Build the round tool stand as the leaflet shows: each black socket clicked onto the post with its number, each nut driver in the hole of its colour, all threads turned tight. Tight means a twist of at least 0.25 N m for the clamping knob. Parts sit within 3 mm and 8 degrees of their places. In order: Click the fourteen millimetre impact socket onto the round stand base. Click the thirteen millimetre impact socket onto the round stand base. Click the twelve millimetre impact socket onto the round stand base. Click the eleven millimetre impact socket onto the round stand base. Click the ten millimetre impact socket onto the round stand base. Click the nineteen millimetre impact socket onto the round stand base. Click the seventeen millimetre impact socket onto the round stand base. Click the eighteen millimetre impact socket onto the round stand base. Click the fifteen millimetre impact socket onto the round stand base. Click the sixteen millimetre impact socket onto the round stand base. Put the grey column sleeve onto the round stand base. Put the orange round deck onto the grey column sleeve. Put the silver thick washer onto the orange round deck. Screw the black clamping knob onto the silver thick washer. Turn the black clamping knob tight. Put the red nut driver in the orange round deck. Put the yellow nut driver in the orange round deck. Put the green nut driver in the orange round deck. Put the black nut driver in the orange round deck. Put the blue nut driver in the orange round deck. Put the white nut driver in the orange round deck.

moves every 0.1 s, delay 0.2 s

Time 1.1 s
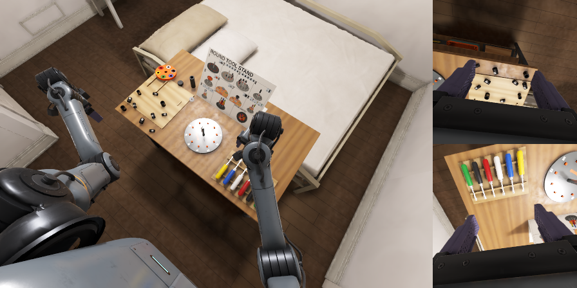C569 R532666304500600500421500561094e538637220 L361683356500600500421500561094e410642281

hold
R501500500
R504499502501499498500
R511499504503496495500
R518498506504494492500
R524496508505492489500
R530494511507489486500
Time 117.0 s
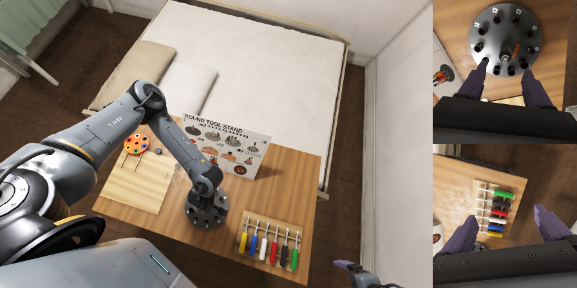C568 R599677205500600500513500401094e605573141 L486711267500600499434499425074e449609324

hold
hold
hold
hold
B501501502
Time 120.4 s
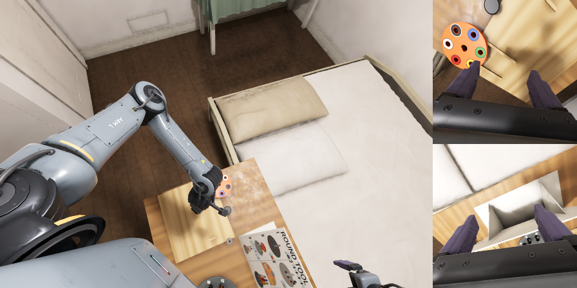C569 R600678203500600500513500401094e606573139 L487713265500600499434499425080e450610322

R489495508499504501500 L501495505501491500500
R482497515499508502500 L502495510502485501500
R475499521498511502486 L502496513502478501500
R467502527498514503500 L502498516503472501500
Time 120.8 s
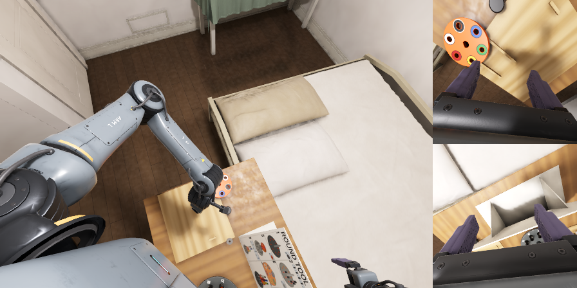C569 R595676207498600500506500400094e608574143 L487711267499600500444500417080e449609322

R462505531498516504500 L502499518503469502500
R460508531498517504500 L503500517503468503500
R458509533498517504500e507513549 L503502519503467503500
R457511533499517505500e502514550 L503503518502467503500
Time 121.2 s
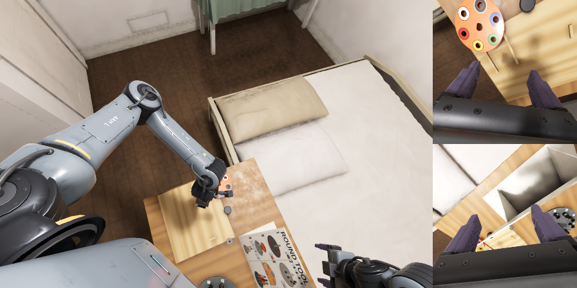C569 R580678219493600497483496402080e613579161 L488710274495600503486503401080e446610322

R458513535499518505500 L503503519502467503500
R456516535499518505500 L503504519502466503500
R455518536500518505500 L502505519501465504500
R455520535500519505500 L503506519500465504500
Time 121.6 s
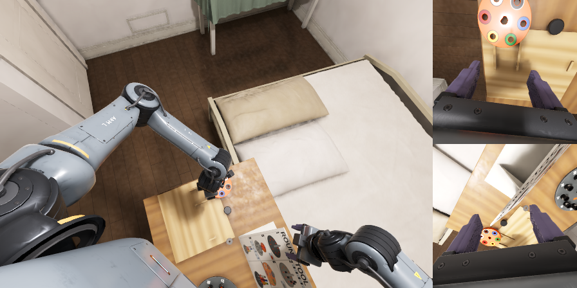C569 R560684235486599498458492410080e612587183 L490712283489599502537506407080e445612322

R456523536500519505500e483527538 L503507519500465504500
R457526535501518505500e480527534 L503508519500465504500
R458529534502517505500e477530529 L504509519499465504500
R460533532502516505500e474532525 L504511519498465503500
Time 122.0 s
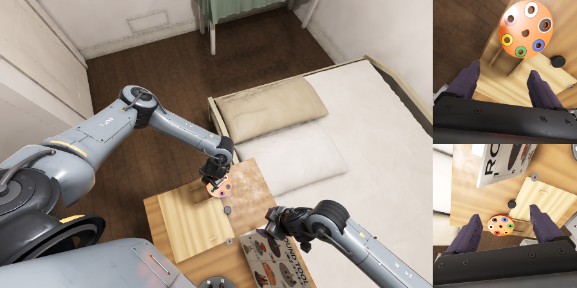C569 R541694250478598503435488425080e605600200 L491715291483598495579510439080e443613321

R461537531502516504500 L503512519498465503500
R465541529502515504500 L503514519498465503500
R469545526502513503500 L504517519497465503500
R475549521502510502500 L504521519497465502500
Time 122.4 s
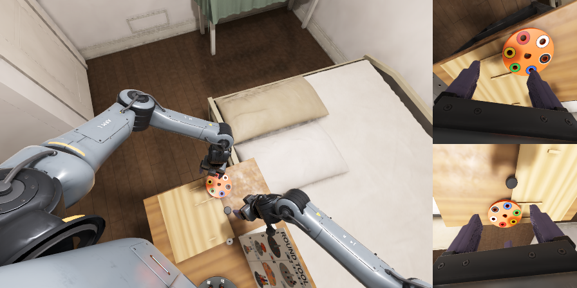C569 R523711264473596511420484443080e592614209 L492720300484597483598514489080e441616319

R481550516502508502500e468526509 L504525518497466501500
R489546510501506501500 L503530514498472501500
R495538505501503500500 L503531511498480500500
R500528502 L502525506499489500500
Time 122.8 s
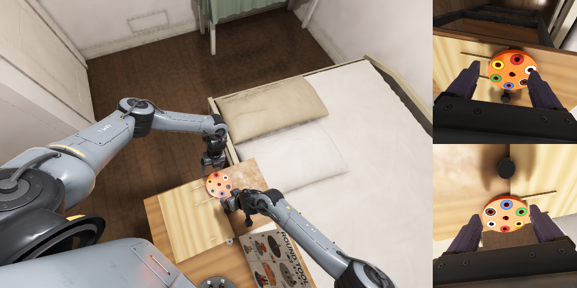C569 R514732272472595515413482454080e577626214 L494732307493596472592517536080e441621315

R501518500 L501517503500495500500
R502509500 L502509502
hold
hold
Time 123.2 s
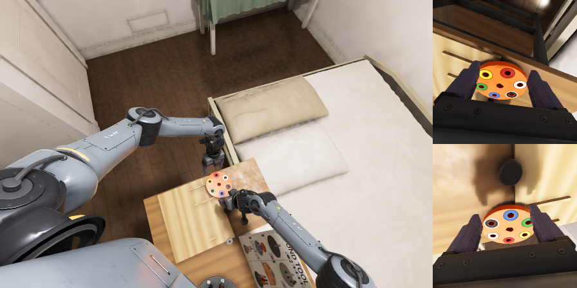C569 R514740272472595516413483454080e572630214 L495740309496595470587518546080e445625312

hold
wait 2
R498504501 L500504497
R497509501 L499509495500500499500
R496513500 L498514495
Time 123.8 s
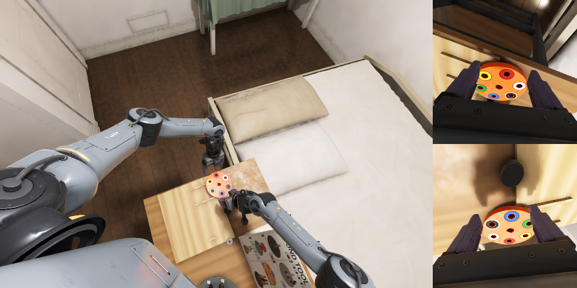C569 R514741272473595516413483454080e572630214 L494740309496596471587518546080e445625311

R496516501 L498517497
R496516502500501500500 L500517497
R496515502 L500515496
R497512503 L499512495
